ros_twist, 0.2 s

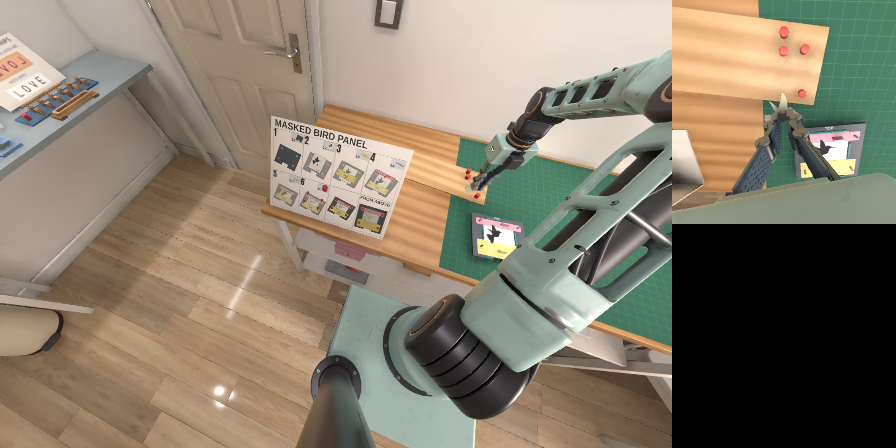R 582 -131 918, 0 0 -100, 27 -96 0, 10. Base. Head 20 62. Camera -20 157 1515, 44 16 -88, 34 -94 0

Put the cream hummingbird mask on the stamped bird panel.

twist: {linear: {x: -0.201, y: -0.182, z: 0.014}, angular: {x: -0.01, y: -0.01, z: 0.65}}
gripper: {position: 0.000}
cmd_vel: {linear: {x: 0.000, y: 0.000}, angular: {z: 0.00}}
head: {pan: 0.00, tilt: 0.00}
